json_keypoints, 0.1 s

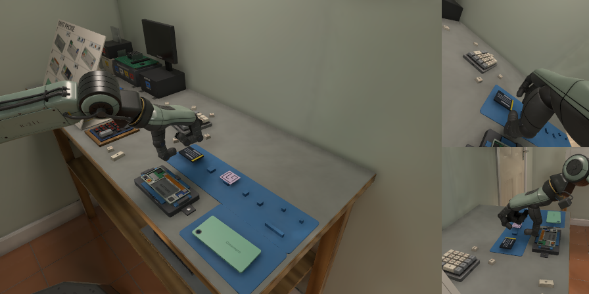R 471 -235 49, 18 -12 -98, 95 -24 21, 23, tips 22 27 128, 22 86 130, 8 52 90, -13 48 79. Camera 40 -660 461, 67 48 -56, 58 -82 -2
{"arm": {"points": [449.0, -220.8, 166.2, 450.6, -229.3, 44.5, 491.8, -239.9, 53.6], "thumb": [22.3, 26.7, 128.2], "index": [22.3, 86.3, 130.1], "middle": [8.2, 52.3, 89.7], "ring": [-13.4, 48.5, 79.5]}}

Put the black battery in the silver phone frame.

{"arm": {"points": [453.8, -213.7, 161.2, 460.0, -223.4, 39.8, 501.0, -233.3, 50.4], "thumb": [22.3, 26.6, 128.2], "index": [22.9, 85.7, 129.9], "middle": [8.2, 52.7, 89.1], "ring": [-13.4, 48.5, 79.6]}}
